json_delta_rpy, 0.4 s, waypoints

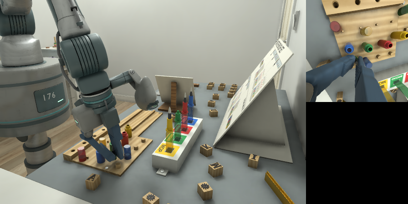R 627 -225 32, 10 17 -98, 46 86 19, 7. Base. Camera 915 -613 336, -40 85 -34, 91 42 -2

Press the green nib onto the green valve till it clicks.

{"arm": {"position": {"x": 16.9, "y": 17.8, "z": 76.1}, "rotation": {"roll": 0.2, "pitch": 0.1, "yaw": 2.1}, "grip": 0.06}, "base": {"forward": 0.2, "left": -0.2, "turn_left": 0.0}}
